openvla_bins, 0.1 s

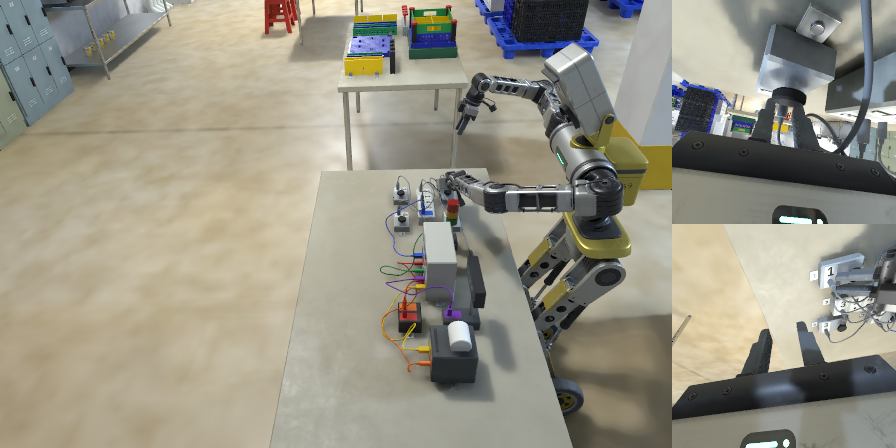R 507 -388 2068, -26 76 60, -7 61 -79, 34. L 450 -157 2068, -3 3 100, -99 11 -3, 23. Base. Camera 1208, -7 -80 -60

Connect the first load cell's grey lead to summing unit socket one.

128 128 128 128 128 128 78 128 124 110 126 127 127 79 128 128 128
